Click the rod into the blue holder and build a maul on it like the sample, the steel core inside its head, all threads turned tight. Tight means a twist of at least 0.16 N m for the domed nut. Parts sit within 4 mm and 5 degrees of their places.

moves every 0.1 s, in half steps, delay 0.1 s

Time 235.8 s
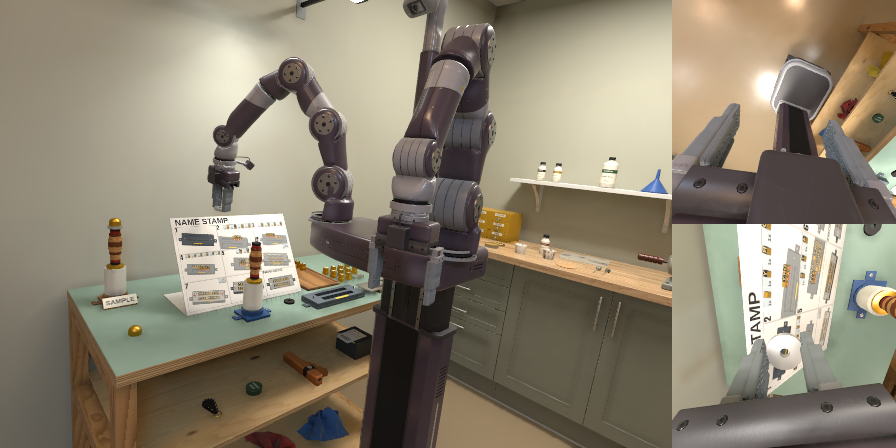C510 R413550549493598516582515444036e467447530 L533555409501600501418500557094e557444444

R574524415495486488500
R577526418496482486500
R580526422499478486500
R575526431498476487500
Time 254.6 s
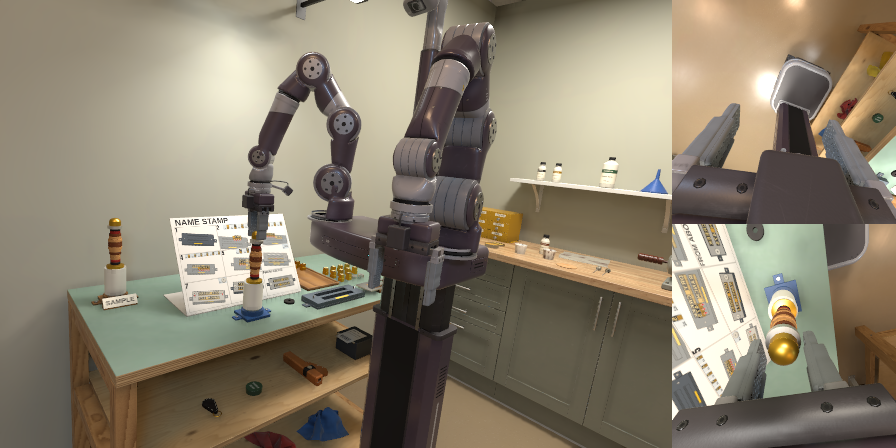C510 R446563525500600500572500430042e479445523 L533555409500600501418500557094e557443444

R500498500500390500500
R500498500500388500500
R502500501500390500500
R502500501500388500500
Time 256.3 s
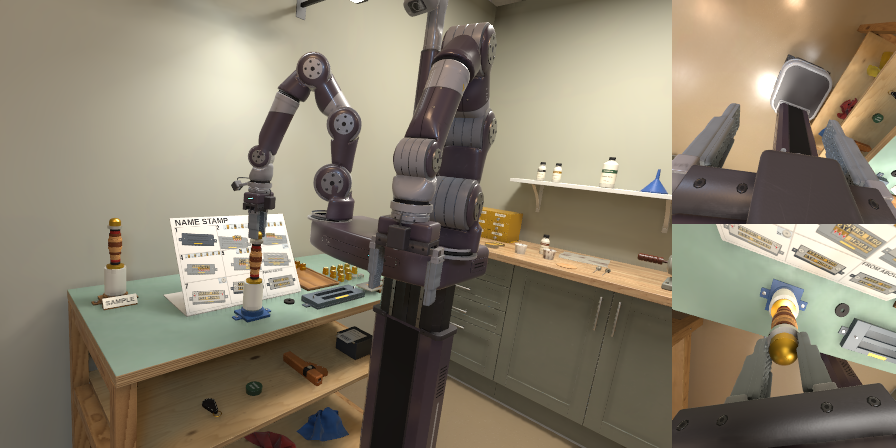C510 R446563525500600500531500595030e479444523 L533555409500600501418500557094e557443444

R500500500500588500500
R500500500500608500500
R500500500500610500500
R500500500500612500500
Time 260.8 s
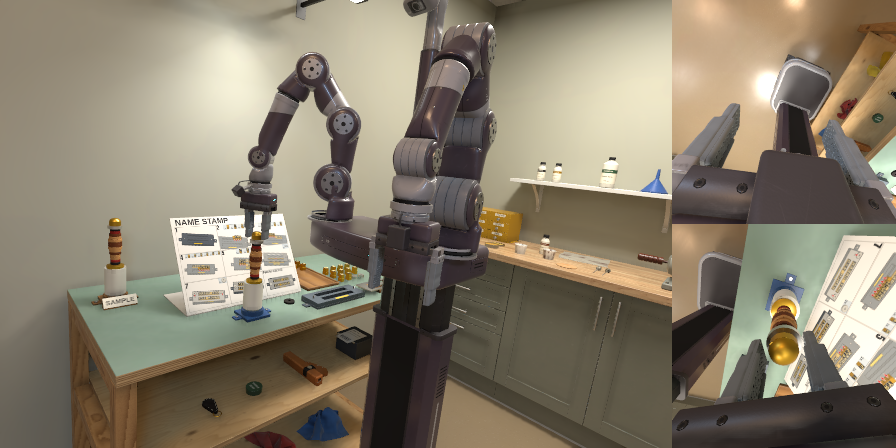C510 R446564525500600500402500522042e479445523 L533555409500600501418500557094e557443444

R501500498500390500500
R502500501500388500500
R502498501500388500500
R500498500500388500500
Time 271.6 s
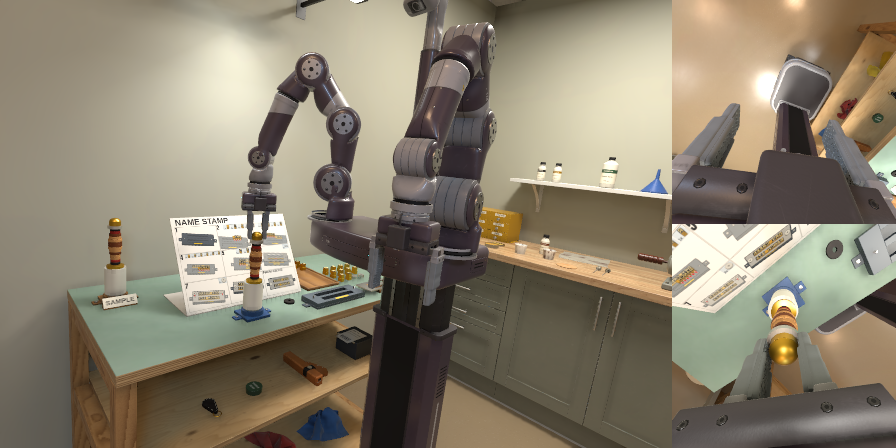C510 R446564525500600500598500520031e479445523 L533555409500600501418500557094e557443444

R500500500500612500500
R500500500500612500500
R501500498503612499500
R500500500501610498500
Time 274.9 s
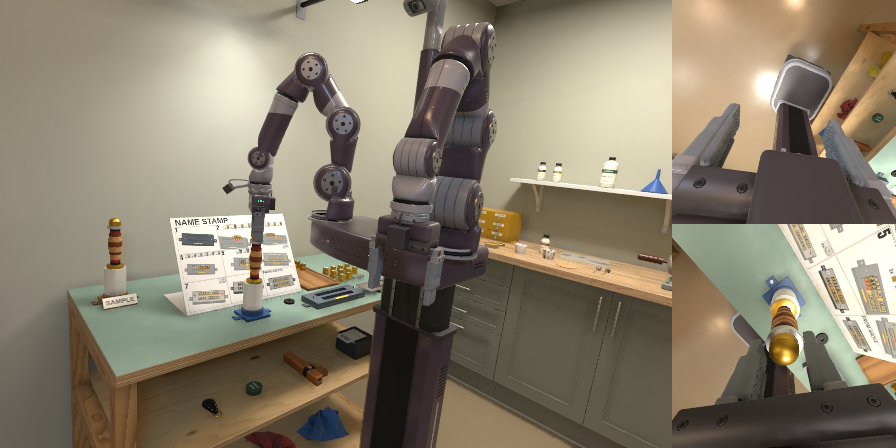C510 R446564525500600500461500592042e478445523 L533555409500600501418500557094e557443444

R500500500498396499500
R502500501498396499500
R502498501498396499500
R502498501499398502500
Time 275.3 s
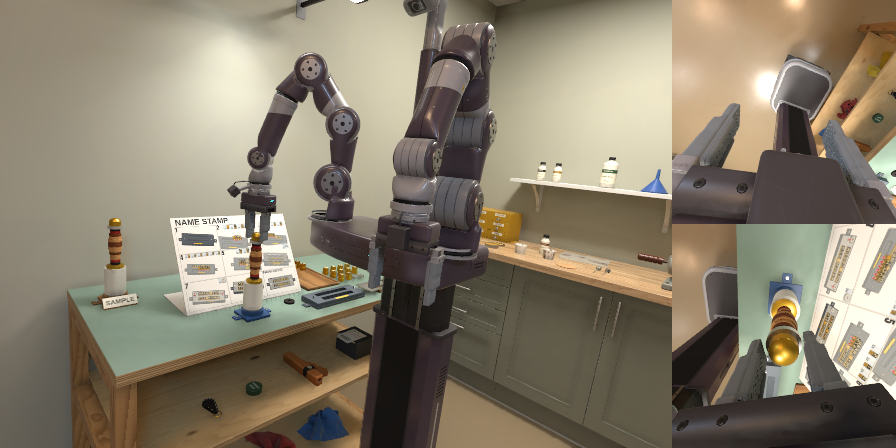C510 R446564525500600500409500540042e478445523 L533555409500600501418500557094e557443444

R500498500499398502500
R501500498500396500500
R501500498500398500500
R502500501500398500500
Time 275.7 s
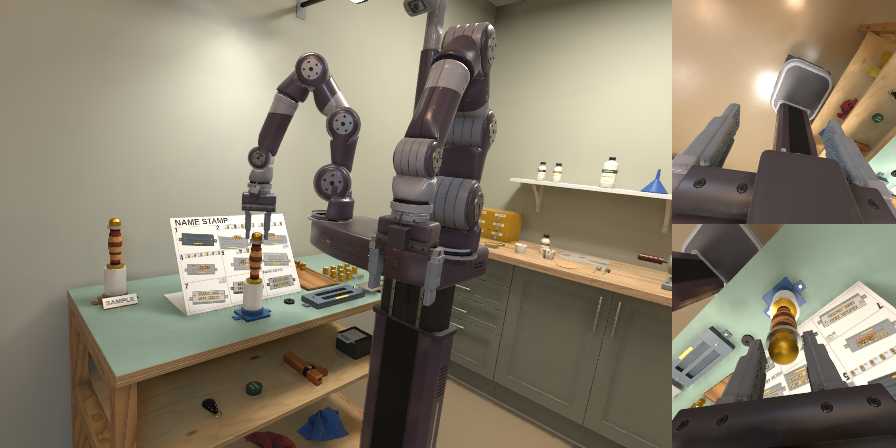C510 R446564525500600500406500467042e478445523 L533555409500600501418500557094e557443444

R502498501500398500500
R500498500500396500500
R500498500500396500500
R500500500500398500500
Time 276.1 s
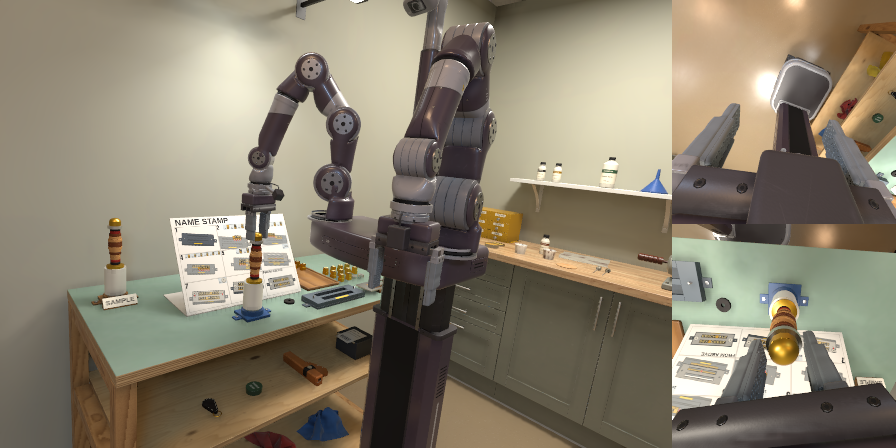C510 R446564525500600500454500411042e479445523 L533555409500600501418500557094e557443444

R502500501500398500500
R502498501500398500500
R500498500500398500500
R500498500500398500500
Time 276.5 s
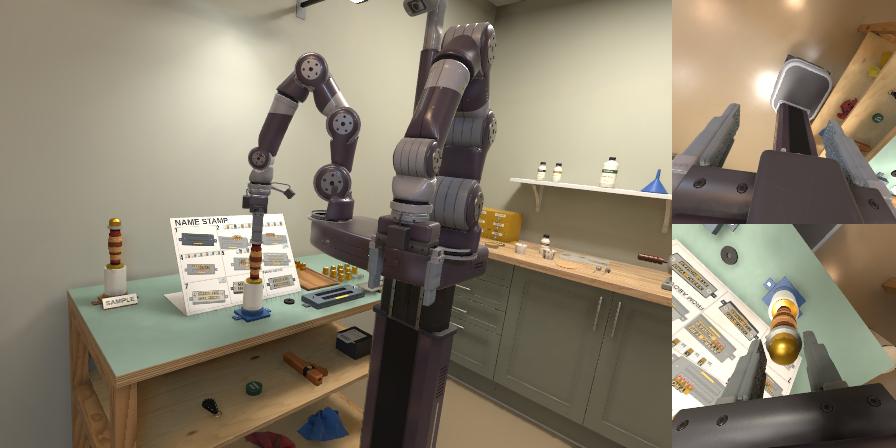C510 R446564525500600500528500404042e479445523 L533555409500600501418500557094e557443444

R502500501500420500500
R502500501500462500500
R500498500500490500500
R500498500
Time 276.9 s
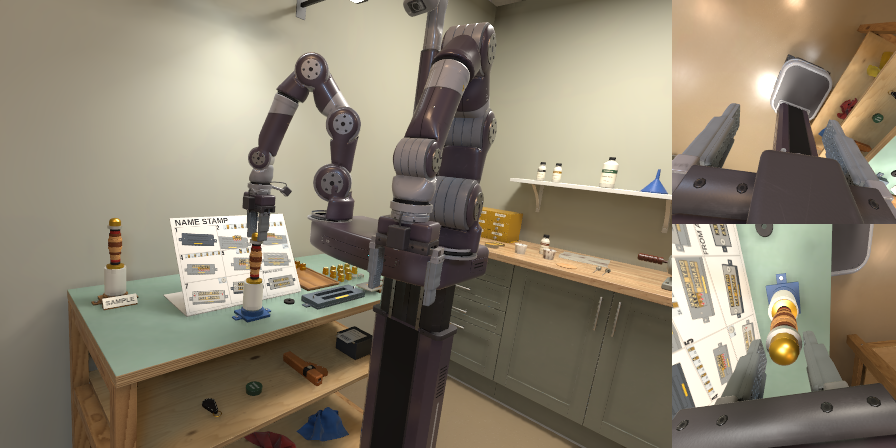C510 R446564525500600500574500432042e478445523 L533555409500600501418500557094e557443444

R501498498500500500460
R503500499500500500460
R502500501500500500469
hold
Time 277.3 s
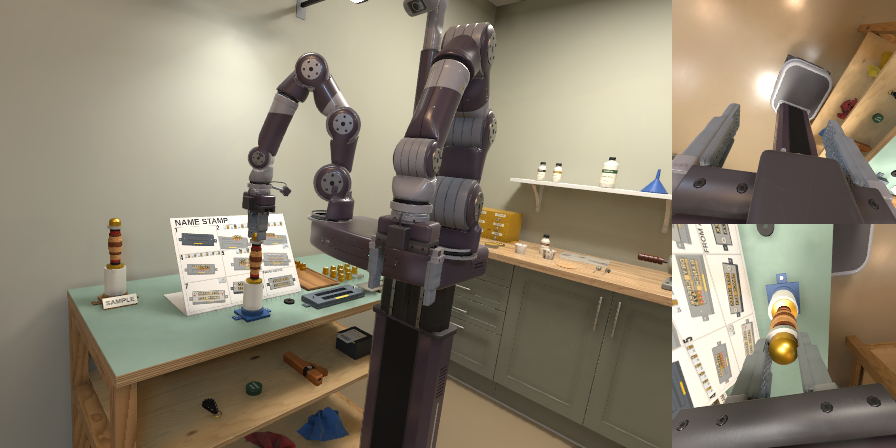C510 R446564525500600500574500433030e479445523 L533555409500600501418500557094e557443444

R500500500500524500500
R500500500500564500500
R502500501501592498500
R502500501501602498500
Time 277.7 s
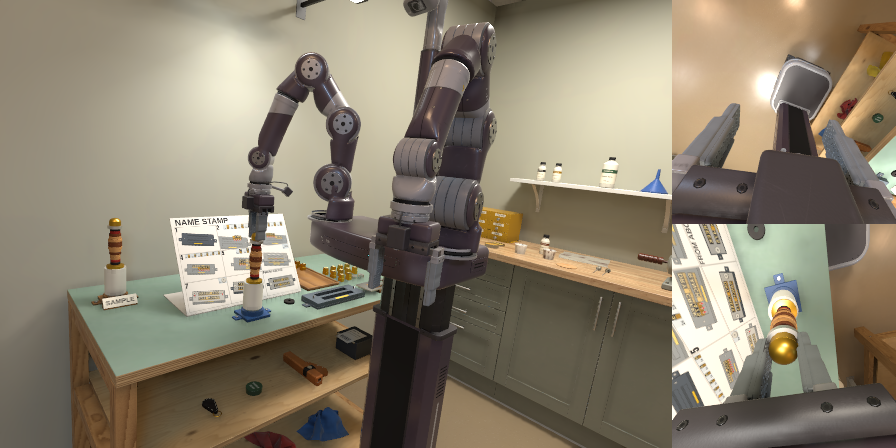C510 R446564525500600500558500419030e478445523 L533555409500600501418500557094e557443444

R500500500500604500500
R500500500500604500500
R500500500500604500500
R500500500500604500500
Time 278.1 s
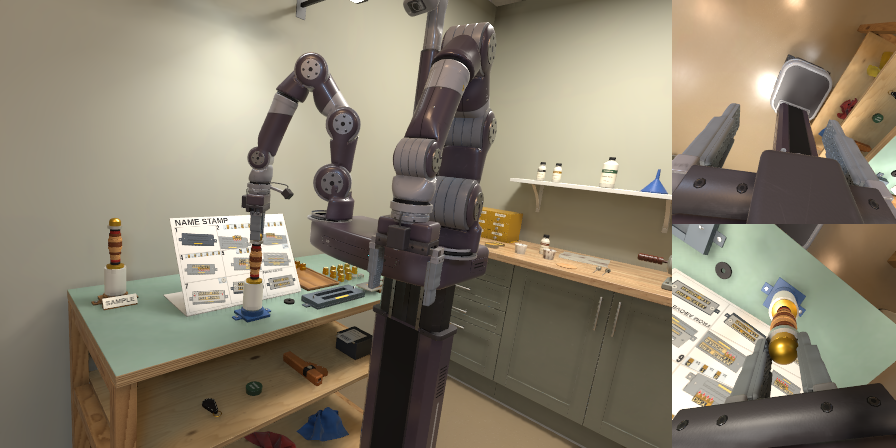C510 R446564525500600500487500401030e478445523 L533555409500600501418500557094e557443444

R500500500502604501500
R501500498502604501500
R501500498500604500500
R500500500500606500500
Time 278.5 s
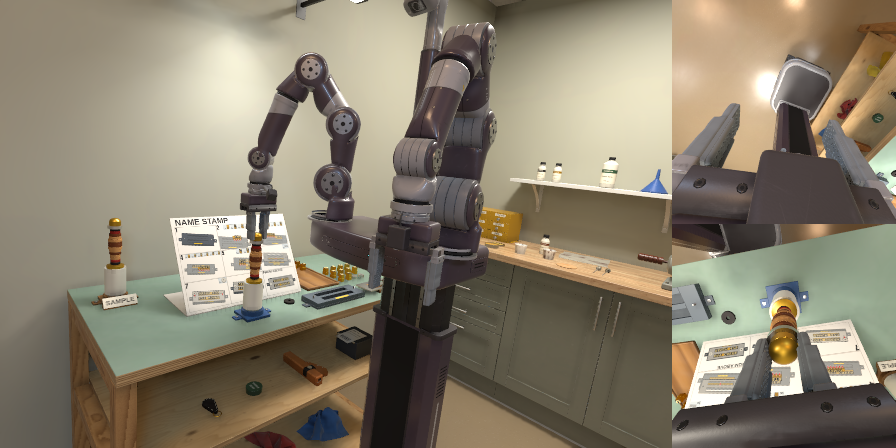C510 R446564525500600500422500437030e478445523 L533555409500600501418500557094e557443444

R500500500500582500500
R500500500500542500500
hold
hold
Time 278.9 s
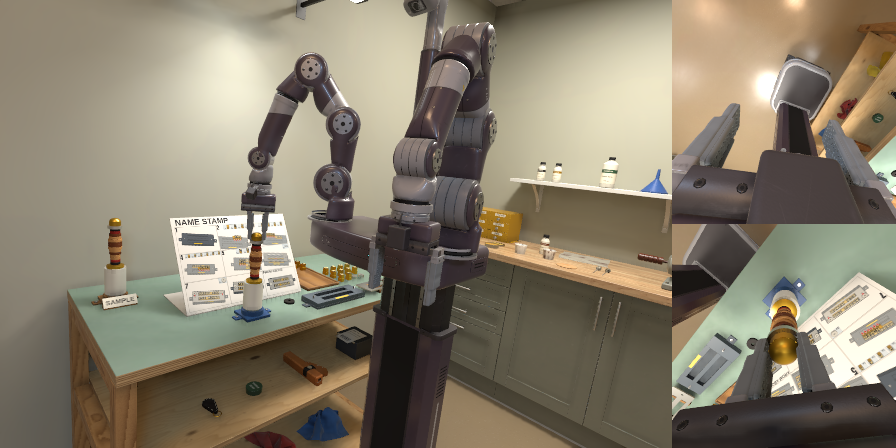C510 R446564525500600500401500488029e478445523 L533555409500600501418500557094e557443444

R500500500500540500500
R500500500500578500500
R500500500500598500500
R500500500501592498500
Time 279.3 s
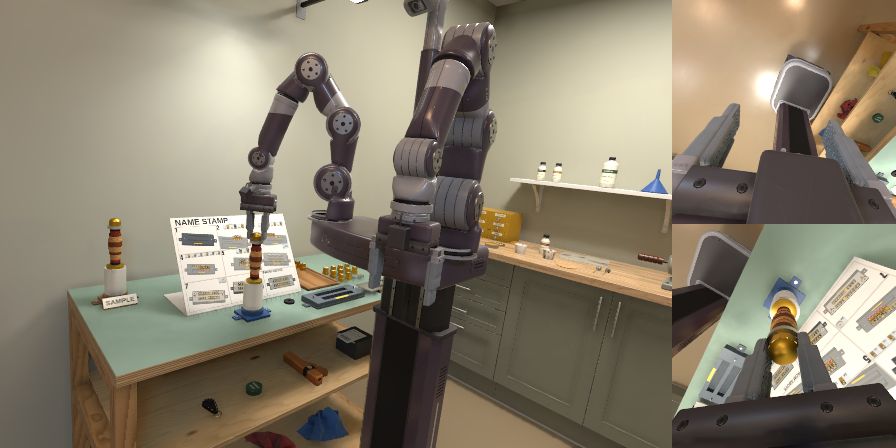C510 R446564525500600500401500514031e478445523 L533555409500600501418500557094e557443444

R500500500501560498500
hold
R500498500500504500500
hold
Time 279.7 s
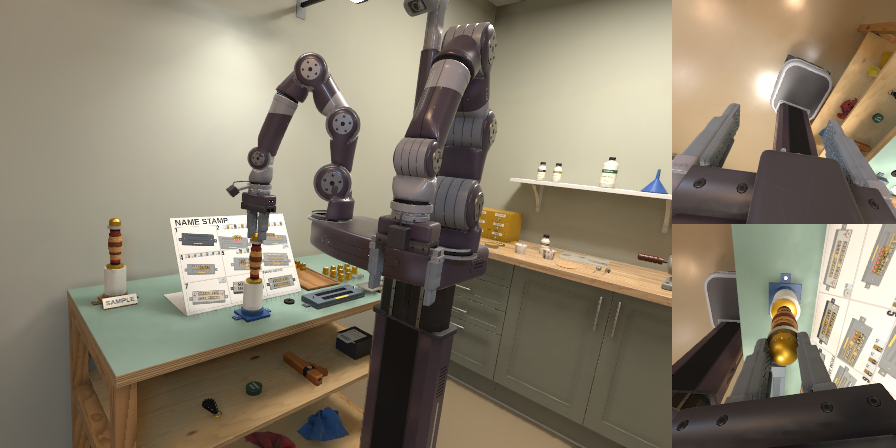C510 R446564525500600500417500555030e478445523 L533555409500600501418500557094e557443444

hold
R500498500500500500526
hold
hold
hold
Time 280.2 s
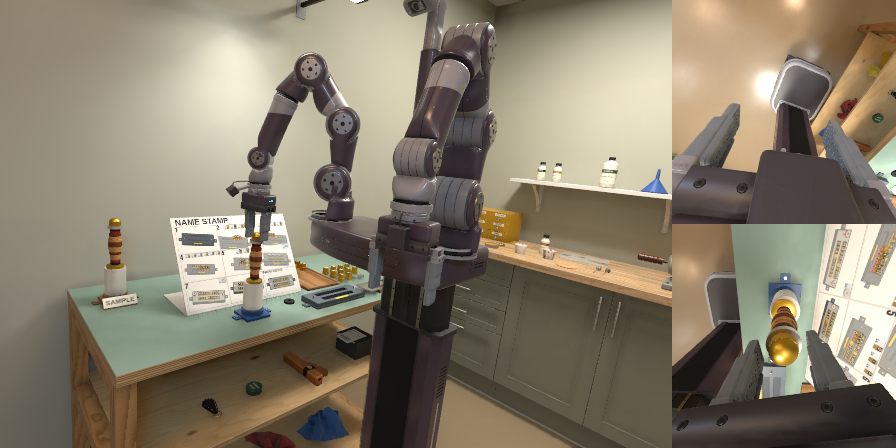C510 R446564525500600500417500555056e478445523 L533555409500600501418500557094e557443444

R503496499
R503482499
R502464501
R502442501
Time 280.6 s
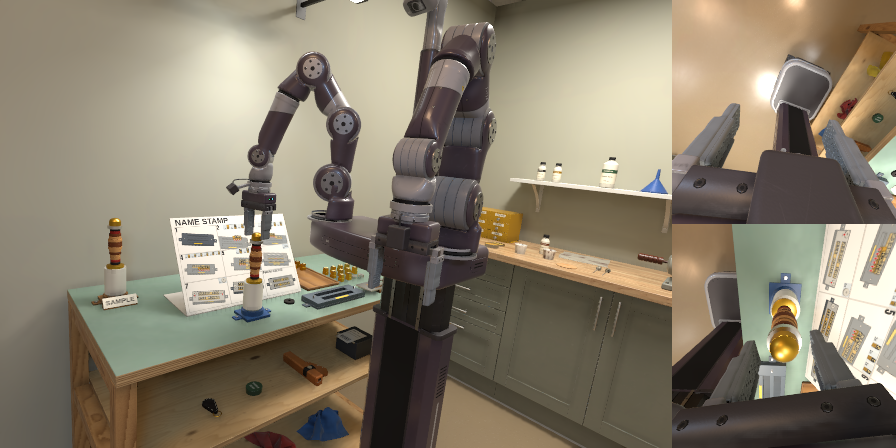C510 R446562525500600500417500555056e480444523 L533555409500600501418500557094e557443444

R502428501
R500418500
R500416500
R500422500
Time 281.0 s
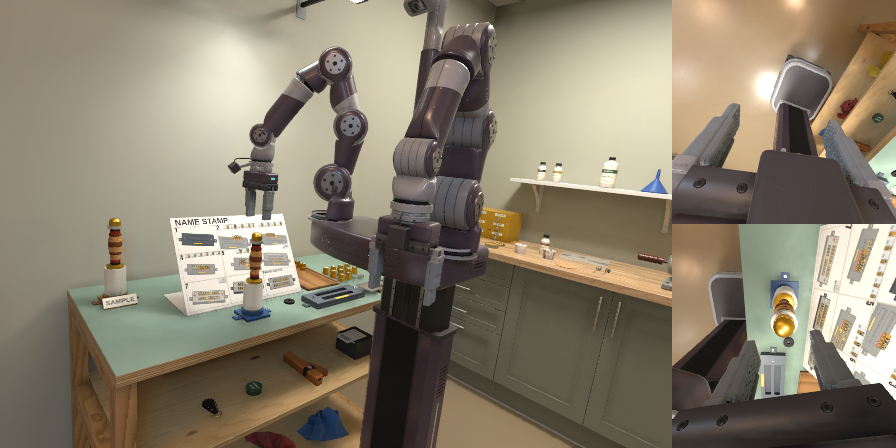C510 R446546525500600500417500556056e494440522 L533555409500600501418500557094e557443444

R500434500
R500450500
R498464499
R498480499
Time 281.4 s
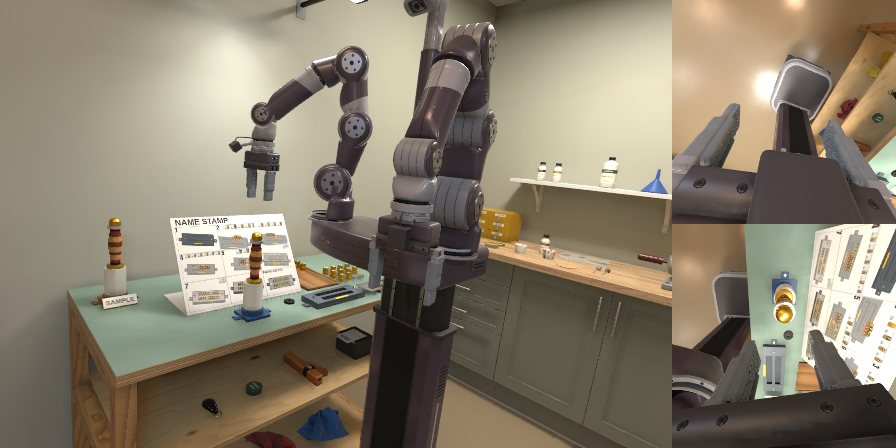C510 R446533525500600500417500556056e504439522 L533555409500600501418500557094e557443444

R500492500
hold
hold
hold
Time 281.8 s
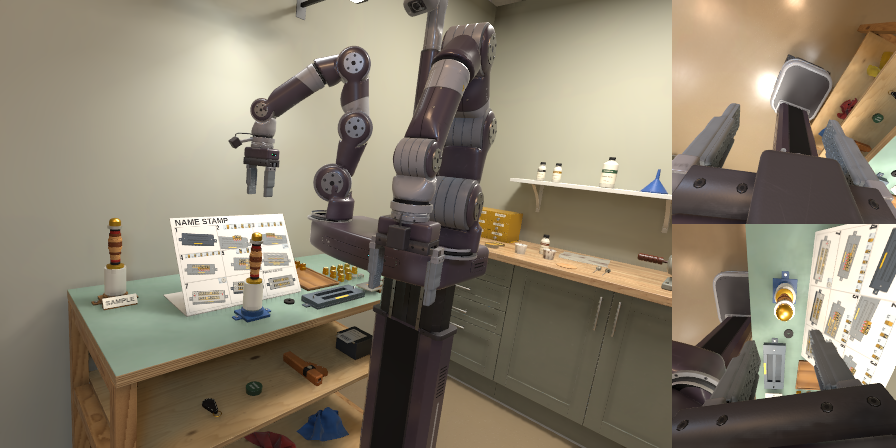C510 R446532525500600500417500556056e506439522 L533555409500600501418500557094e557443444

hold
hold
hold
hold
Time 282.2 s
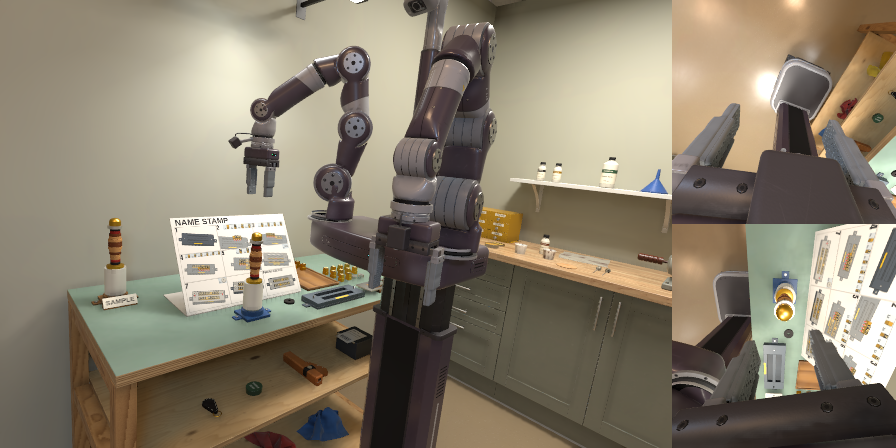C510 R446532525500600500417500556056e505439522 L533555409500600501418500557094e557443444

hold
hold
hold
hold
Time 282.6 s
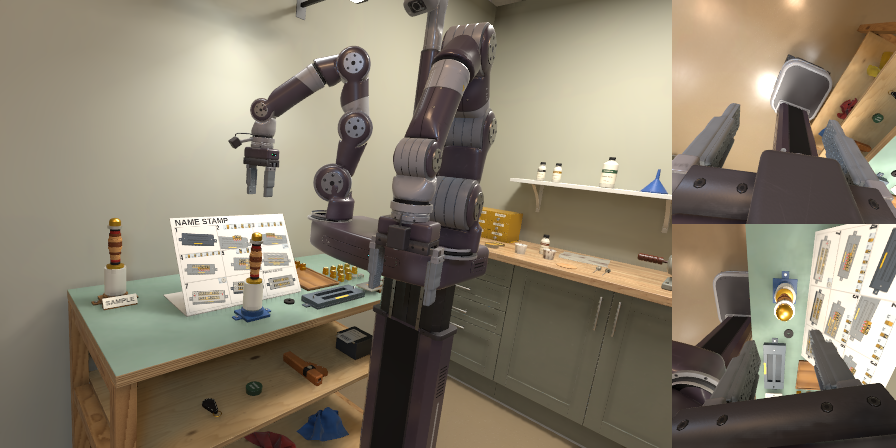C510 R446532525500600500417500556056e505439522 L533555409500600501418500557094e557443444

done
